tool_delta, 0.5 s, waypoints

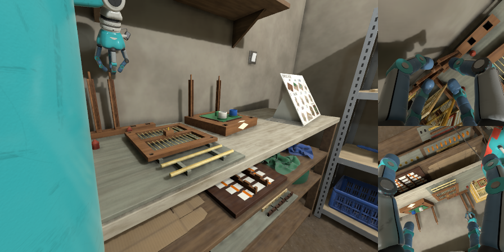R 354 -80 -93, -48 77 42, -71 -62 33, 126, tips 0 -73 123, 72 0 123, 0 72 123, -72 0 123. L -285 -51 592, -26 90 36, 85 3 53, 33, tips 0 23 123, 23 0 123, 0 -23 124, -23 0 123. Base. Head 55 16. Camera 215, 0 28 96, 100 0 0

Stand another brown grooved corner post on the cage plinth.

R500500500t500500500m500500500 L508491509500501492501t500500500i500500499m500500500r499500500 B500500500
